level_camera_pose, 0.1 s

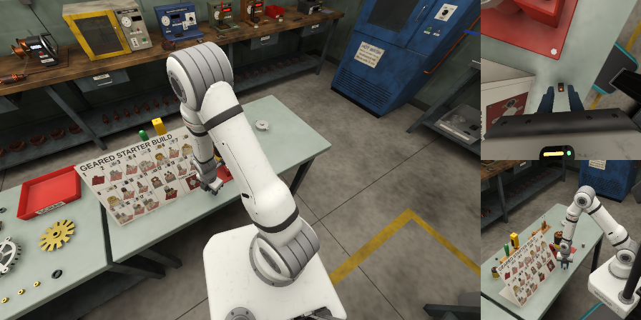R -130 753 385, 0 100 0, 81 0 -59, 27. Base. Head -15 53. Camera 782, 0 80 60, 100 0 0
R467688346500600500581500441027 B500500500 E500500

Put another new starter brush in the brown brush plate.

R467690346500600500581500441027
